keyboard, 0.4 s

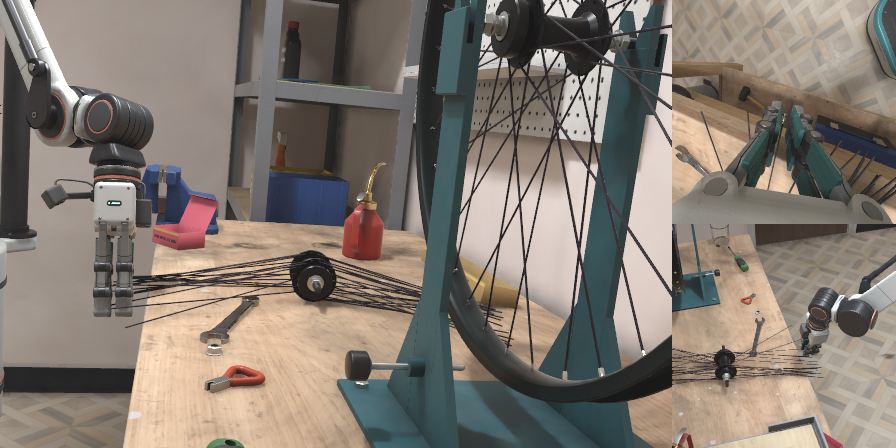R -277 282 941, 11 95 -30, -20 32 93, 13. Camera 275, 1 15 99, 100 -10 0

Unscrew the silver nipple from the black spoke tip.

> d1 s3 i36 q8 j10
